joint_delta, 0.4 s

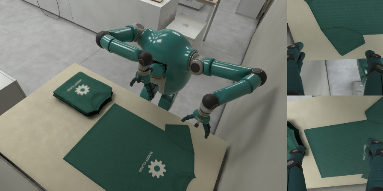R joints 115 30 -68 95 107 -96 2, 367 62 291, 0 0 -100, 0 100 0, 126, tips 0 -75 146, 12 74 147, -12 74 147. L joints 22 112 -9 118 -70 82 -61, 337 419 223, 0 0 -100, 0 -100 0, 126, tips 0 75 145, 12 -74 147, -12 -74 147. Torso joints 473. Base. Camera 975 444 1098, -55 -33 -76, -60 80 9

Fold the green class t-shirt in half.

R494507501503496498475486t500512500i500488500m500488500 L500489504495492510519487t500488500i500512500m500512500 B500500500
